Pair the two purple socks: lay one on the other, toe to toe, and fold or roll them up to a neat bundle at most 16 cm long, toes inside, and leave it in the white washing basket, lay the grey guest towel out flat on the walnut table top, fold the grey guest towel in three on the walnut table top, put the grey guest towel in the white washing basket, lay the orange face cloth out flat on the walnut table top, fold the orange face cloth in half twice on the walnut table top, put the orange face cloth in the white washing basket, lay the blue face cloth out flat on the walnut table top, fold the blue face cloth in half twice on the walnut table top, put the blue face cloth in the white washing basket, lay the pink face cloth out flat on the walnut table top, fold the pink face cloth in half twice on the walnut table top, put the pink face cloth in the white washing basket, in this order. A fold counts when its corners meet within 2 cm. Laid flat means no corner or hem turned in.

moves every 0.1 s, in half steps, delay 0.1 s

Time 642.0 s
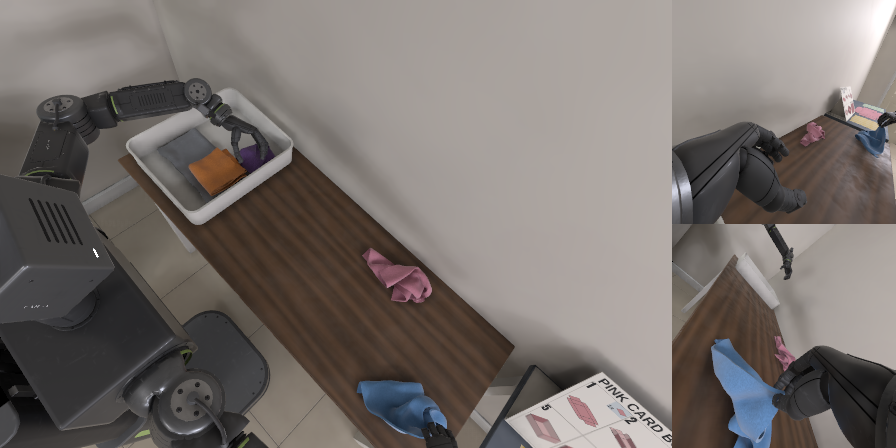C563 R585722230512593536473468591000t512534603i518547605m503547605r489542602l476544592e523657191 L468695393525561425404503471045t513489605i518433605m504432605r489431602l477430592e368670387

R483412552502496507500t502509497i500494498 L499518502488496499500
R479416554502496507500t502510496i500493498m501497499 L497516500490498497500
R478418556504494505500t502511496 L497514500490498497500
R477420557504494505500 L497514500490498497500
R475424559504494505500t502512496 L497514500490498497500
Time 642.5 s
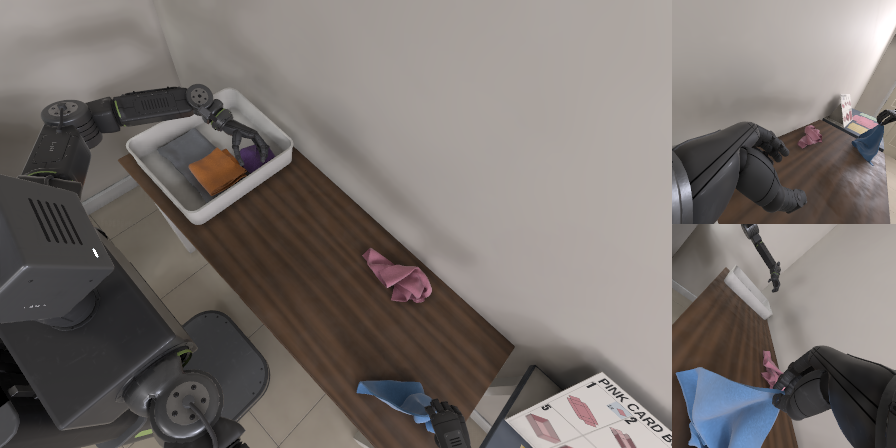C563 R580702243506593537471466589000t512535603i518546605m504546605r489542602l476544592e519653187 L468699393528553420405502469045t513489605i518433605m504432605r489431602l477430592e368673387

R473424562502492507500i499493497l501499500 L498514499491500498500
R471424565502492507500t501507497i499495498r500499500 L498514499491500498500
R468424569502492507500t501506498 L498512499491500498500
R466426572502492507500t501505499i500496499m500498500 L498512499491498498500
R464428573502490507500t501504499 L498512499
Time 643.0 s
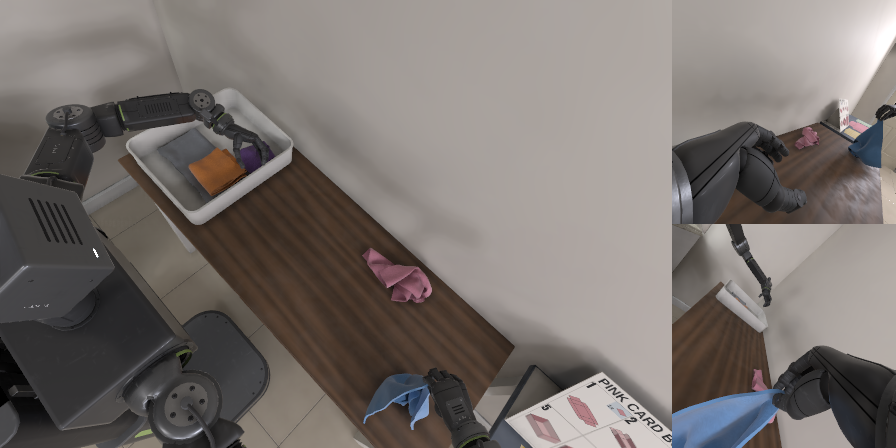C563 R574687257500592538468464588000t512535604i518547605m504546605r489541602l477543592e519651187 L468702393528547417405501468045t513489605i518433605m504432605r489431602l477430592e369675386

R462430574502490507500t501505498 L498512499494500498500
R462432574502490507500t501505498i499495498r500499500l500499500 L498510499494500498500
R459434577504490505500 L498510499493500500500
R459440577504488505500 L498510499493498500500
R456444577501488506500 L498510499494500498500
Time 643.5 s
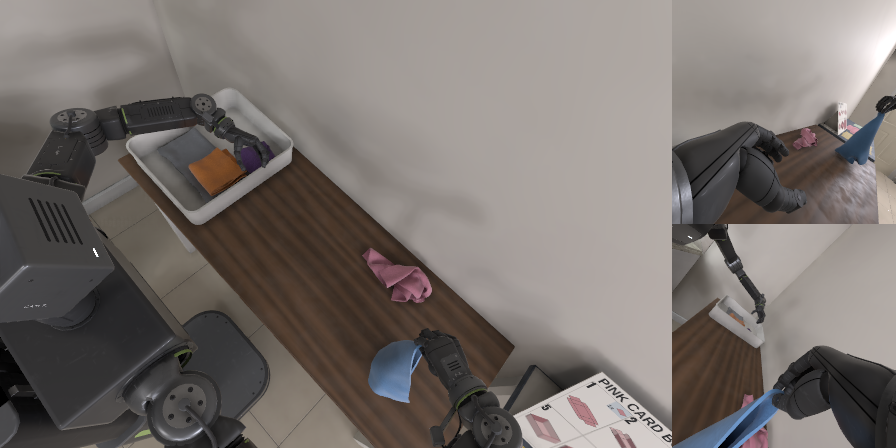C563 R565672276491592539462461584000t512534604i518547605m504546605r489540602l477542592e524652192 L468705392529542414405500468045t513489605i518433605m504432605r489431602l477430592e370677386

R455450579501488506500 L500510497494500498500
R455454579501490506500 L500510497494500498500
R457462580502490504500e531496546 L500510497494498498500e504508498
R457466580502490504500 L500508497494498498500e506506499
R454470581503490502500 L500508497494498498500e507512498
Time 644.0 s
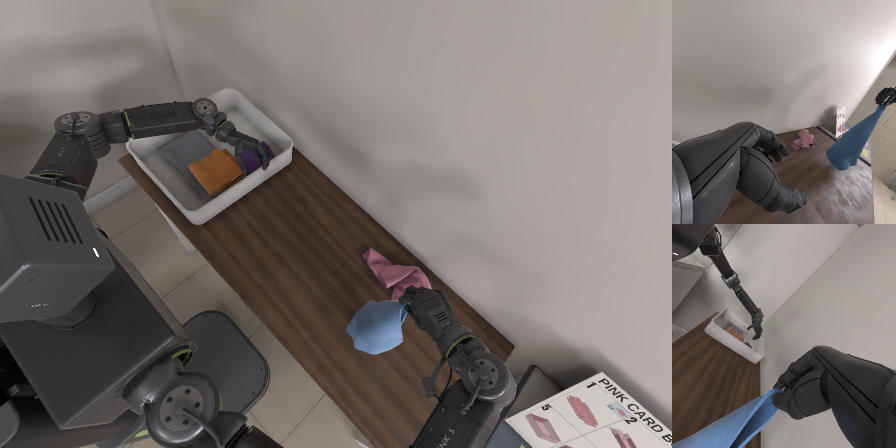C563 R556663292486591538457460581000t512534604i518547605m504546605r489540602l477542592e531652202 L469707392530538413406500467045t513489605i518433605m504432605r489431602l477430592e371679385

R454474581502490504500t501507498i500495499m500498499 L500508497492500497500
R453478582502490504500t501505499 L500508497
R453478582502490504500 L500508497494500498500
R452478584502490504500t501506498 L501508496494498498500e505520494
R450478585500490503500t501508497i499494498m500497499l500499500 L499508494494498498500e506524492
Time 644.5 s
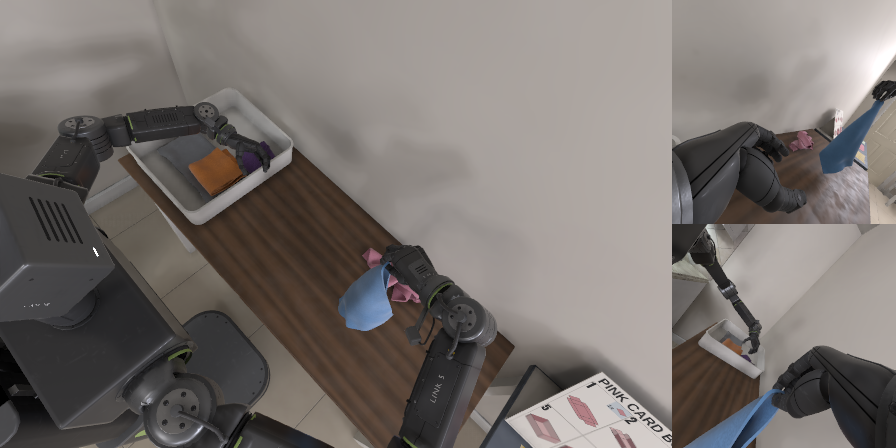C563 R546658311480591537452458577000t512534604i518546606m504546605r489540602l477542592e537651215 L469708392531533411406500467045t513489605i518433605m504432605r489431602l477430592e372682384

R449480587502490501500t501507498i499495498 L499508494494500498500e507524490
R448482586502490501500t501506498 L498506496494500498500e506518492
R448484586502490501500t501508498i500494498 L499506494494500498500
R446484587500490503500t501509497 L499506494495498496500
R447486590500490503500t501511496i499492497m500496498r500499500 L501506496495498496500
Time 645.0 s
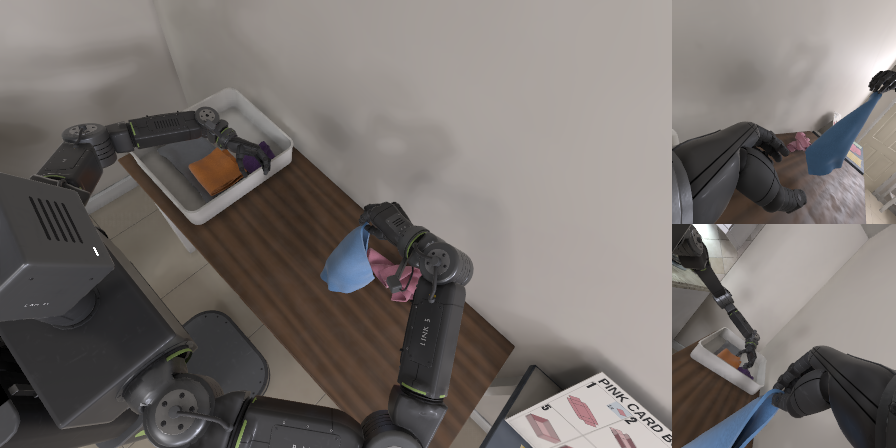C563 R535655330476590535447457573000t513535604i518546606m503546606r489540602l477541592e541649232 L469710391532529410406500466045t513489605i518433605m504432605r489431602l477430592e372686383

R445488589502490501500t501512495i499491497 L501506496
R446490587502490501500t502514495m500495498 L501506496496500499500e508518493
R448494581502492501500t502514494i499490496 L499504494496500499500e507522490
R459496564502494501500 L499504494496500499500e506518492
R469498544502496501500t502515494l500499500 L499502494
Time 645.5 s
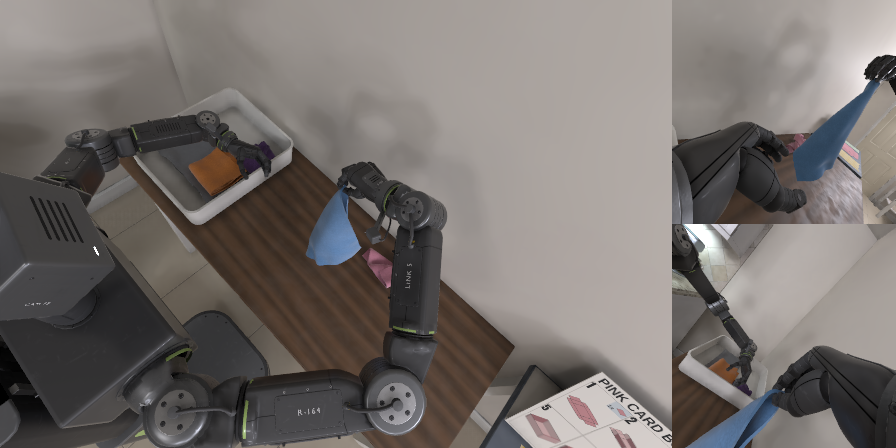C563 R523653350471590533442457569000t512535604i518546606m503545605r489539602l477541592e541647251 L470712390533525409406500466045t513489605i518433605m504432605r489431602l477430592e373689381

R483498522 L501500496498500499500
Rt501510496i500493497m501496498
Rt501506498i500495498m501497499
hold
hold
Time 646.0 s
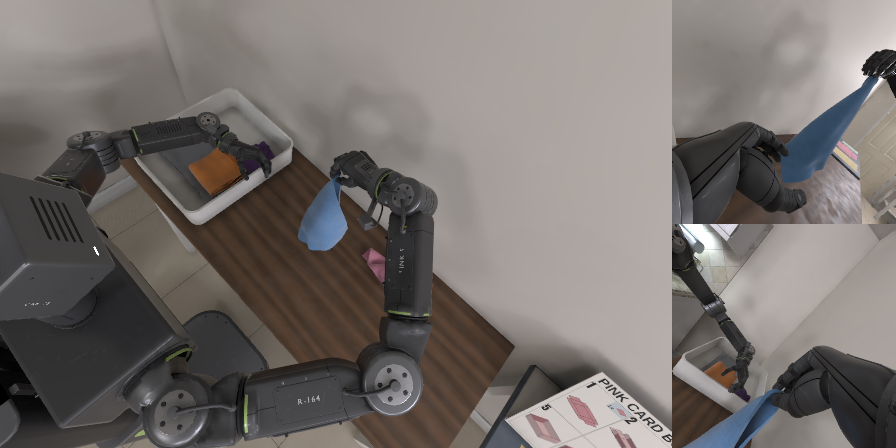C563 R522653353471590533442456568000t512534604i518546606m503545606r489539602l477540592e541647254 L470712390533524409406500466045t513489605i518433605m504432605r489431602l477430592e373690381

hold
hold
hold
hold
hold
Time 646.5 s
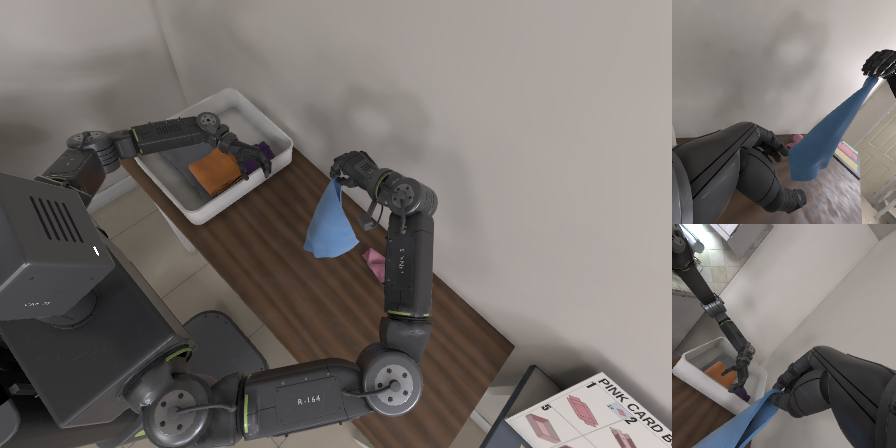C563 R522653353471590533442456568000t512534604i518546606m504545606r489539602l477540592e541647254 L470712390533524409406500466045t513489605i518433605m504432605r489431602l477430592e373690381

hold
hold
hold
hold
hold
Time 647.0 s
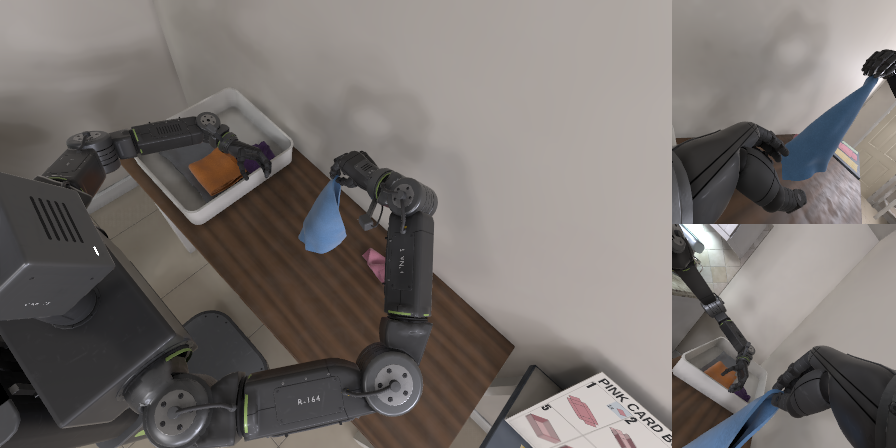C563 R522653353471590533442456568000t512534604i518546606m504545606r489539602l477540592e541647254 L470712390533524409406500466045t513489605i518433605m504432605r489431602l477430592e373690381

hold
hold
hold
hold
hold
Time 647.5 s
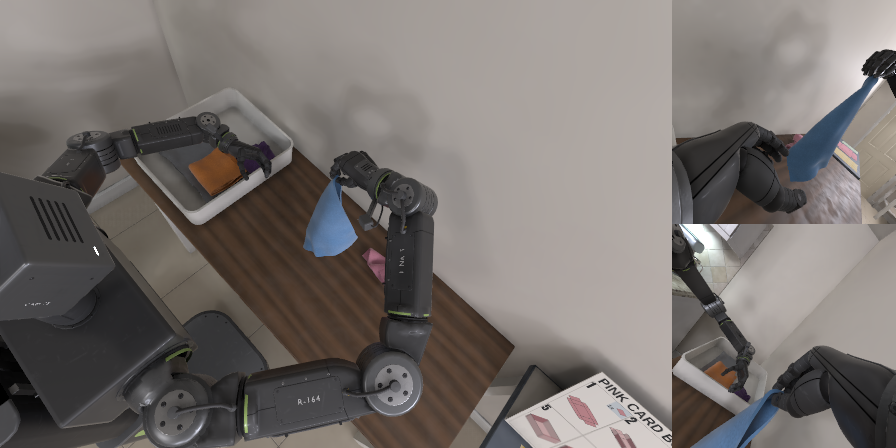C563 R522653353471590533442456568000t512534604i518546606m504545606r489539602l477540592e541647254 L470712390533524409406500466045t513489605i518433605m504432605r489431602l477430592e373690381

hold
hold
hold
hold
hold
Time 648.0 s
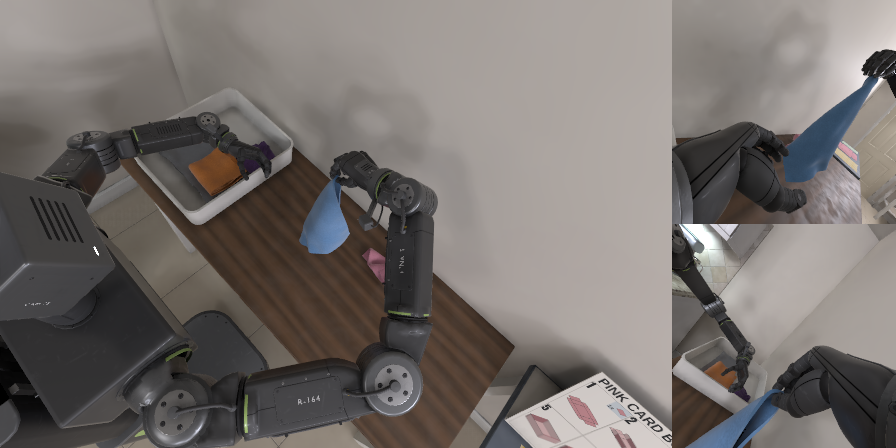C563 R522653353471590533442456568000t512534604i518546606m504545606r489539602l477540592e541647254 L470712390533524409406500466045t513489605i518433605m504432605r489431602l477430592e373690381

hold
hold
hold
hold
hold
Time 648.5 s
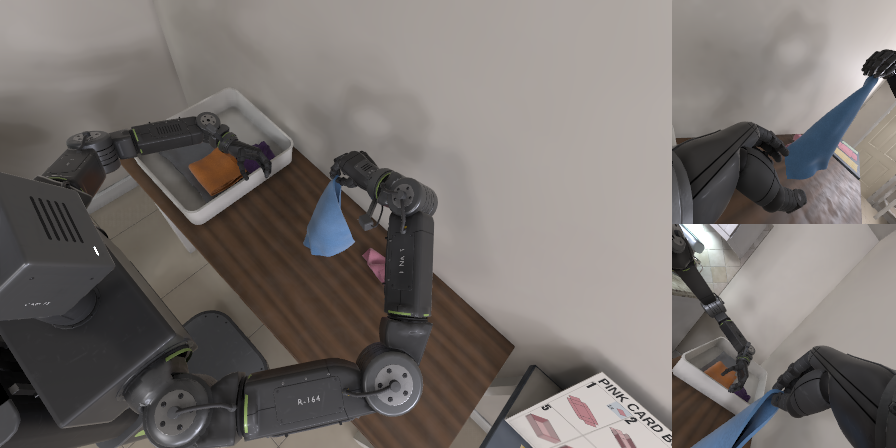C563 R522653353471590533442456568000t512534604i518546606m504545606r489539602l477540592e541647254 L470712390533524409406500466045t513489605i518433605m504432605r489431602l477430592e373690381

hold
hold
hold
hold
hold
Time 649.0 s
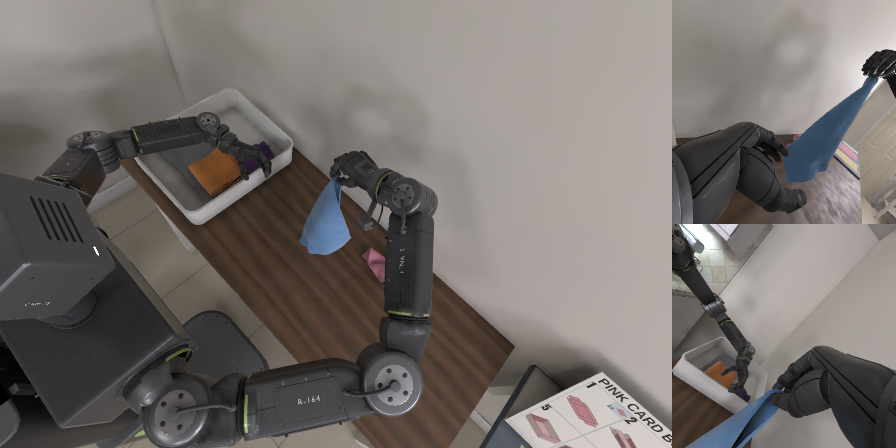C563 R522653353471590533442456568000t512534604i518546606m504545606r489539602l477540592e541647254 L470712390533524409406500466045t513489605i518433605m504432605r489431602l477430592e373690381

hold
hold
hold
hold
hold
